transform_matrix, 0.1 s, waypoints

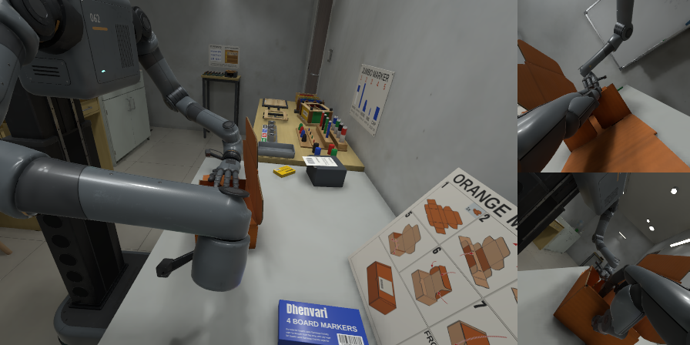R 448 -281 870, 3 55 -84, -21 82 53, 18, tips 16 22 123, 26 70 125, 6 44 71, -13 41 63. L 417 -64 805, -6 -59 -80, -13 80 -58, 27, tips 53 -105 74, 33 -142 97, 6 -153 101, -22 -146 95. Base. Camera 519 -720 1249, 2 88 -47, 100 3 8
right matrix: -0.978 -0.205 0.028 0.448 -0.157 0.822 0.548 -0.281 -0.135 0.532 -0.836 0.870; gripper: 0.018; thumb: 0.016 0.022 0.123; index: 0.026 0.070 0.125; middle: 0.006 0.044 0.071; ring: -0.013 0.041 0.063
left matrix: -0.990 -0.126 -0.056 0.417 -0.069 0.803 -0.592 -0.064 0.120 -0.583 -0.804 0.805; gripper: 0.027; thumb: 0.053 -0.105 0.074; index: 0.033 -0.142 0.097; middle: 0.006 -0.153 0.101; ring: -0.022 -0.146 0.095
base: 0.000 0.000 0.000

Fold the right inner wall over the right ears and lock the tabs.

right matrix: -0.983 -0.186 0.007 0.451 -0.153 0.828 0.540 -0.282 -0.106 0.530 -0.842 0.865; gripper: 0.002; thumb: 0.017 0.027 0.123; index: 0.025 0.065 0.124; middle: 0.006 0.044 0.070
left matrix: -0.987 -0.141 -0.075 0.418 -0.071 0.806 -0.588 -0.063 0.144 -0.575 -0.805 0.799; gripper: 0.026; thumb: 0.051 -0.106 0.074; index: 0.034 -0.142 0.097; middle: 0.006 -0.153 0.102; ring: -0.021 -0.145 0.092
base: 0.000 0.000 0.001
